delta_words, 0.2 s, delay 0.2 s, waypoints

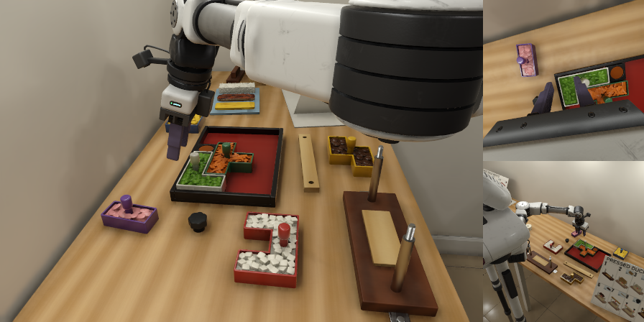R -125 302 571, -26 96 5, 15 -1 99, 40. Base. Camera 407, -2 51 86, 100 4 0

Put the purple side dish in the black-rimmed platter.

R left 72 down 6 near 71 ccw 24 tipright 6
